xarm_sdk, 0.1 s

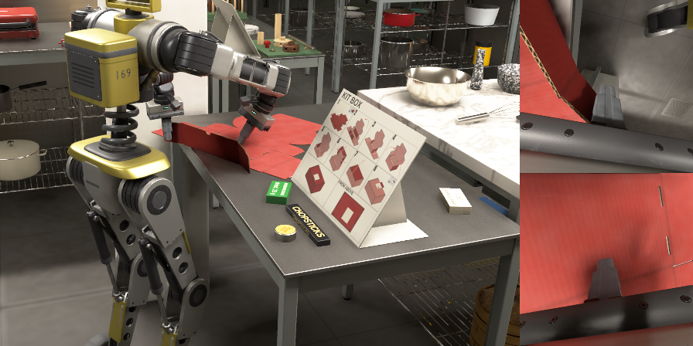R 461 13 817, -35 35 -87, -2 92 39, 0. L 288 176 833, 9 1 -100, -87 48 -8, 0. Base. Camera -1051 -1400 1583, 69 61 -39, 67 -74 2
right.set_servo_cartesian([460.6, 12.8, 817.1, 155.9, -18.6, -170.6])
right.set_gripper_position(0)
left.set_servo_cartesian([288.0, 175.8, 832.9, -175.4, 2.9, -118.4])
left.set_gripper_position(0)
base.move(0.0, 0.0, 0.0)

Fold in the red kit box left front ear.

right.set_servo_cartesian([457.4, 11.3, 804.5, 156.6, -18.8, -170.8])
left.set_servo_cartesian([322.0, 190.2, 832.0, -172.5, 1.6, -126.2])
left.set_gripper_position(2)
